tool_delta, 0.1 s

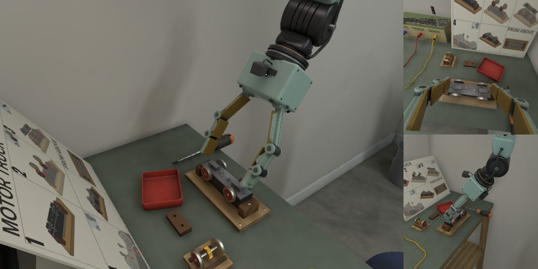R 57 384 485, -47 82 -33, -57 0 82, 126. Camera 477, 0 54 84, 100 0 0

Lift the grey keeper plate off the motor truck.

R494500508500500500500
